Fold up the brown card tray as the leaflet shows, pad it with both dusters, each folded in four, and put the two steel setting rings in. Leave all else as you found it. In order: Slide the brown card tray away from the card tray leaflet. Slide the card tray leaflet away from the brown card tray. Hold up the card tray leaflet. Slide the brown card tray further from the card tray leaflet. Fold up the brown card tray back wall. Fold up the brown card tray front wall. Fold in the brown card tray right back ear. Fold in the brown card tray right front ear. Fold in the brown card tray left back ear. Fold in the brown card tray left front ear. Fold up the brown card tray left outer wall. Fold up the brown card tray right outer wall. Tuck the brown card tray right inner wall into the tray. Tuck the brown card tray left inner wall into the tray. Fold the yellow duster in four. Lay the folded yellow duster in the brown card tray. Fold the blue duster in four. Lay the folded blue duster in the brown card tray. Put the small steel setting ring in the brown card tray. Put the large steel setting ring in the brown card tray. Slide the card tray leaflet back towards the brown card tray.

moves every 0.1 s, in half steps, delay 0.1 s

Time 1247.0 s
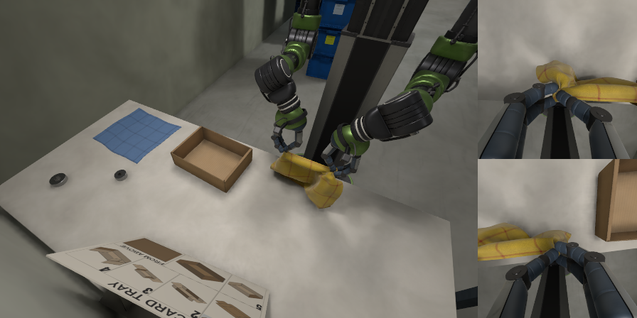C549 R534632367498600497416500555000t500493646i512505647m488504647e556585455 L568632344498600496416500555000t500506643i512492645m488492645e643585396

R467542456 L471542455
R467542454 L470542453
R466542452 L469542449
R465542450 L467542448498500501500
R462544447 L466544446
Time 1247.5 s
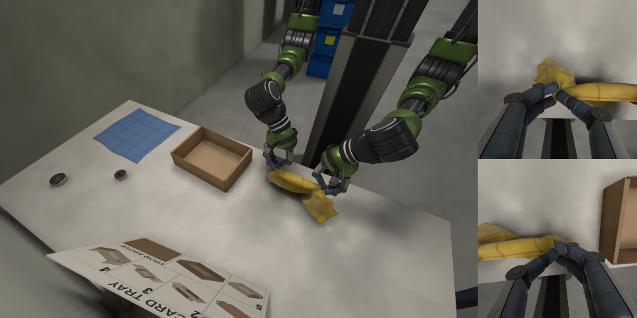C549 R527641358498600497416500555000t500493646i512504647m488504647e552582447 L561640334498600496416500555000t500506643i512492645m488492645e637583389

R463544449497500503500 L466544446
R471532463 L475532462
L487516479
hold
hold
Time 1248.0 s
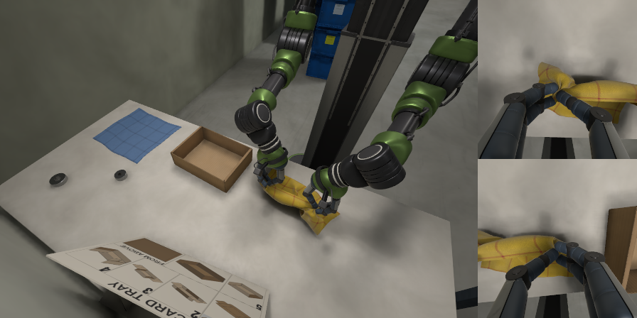C549 R521649348497600496416500554000t500493646i512504647m488504647e546578436 L555648324498600496416500555000t500506643i512492645m488492645e629578380

R501500504500502500500 L505498503
R501500502
hold
hold
R506504511 L506504505500502500500
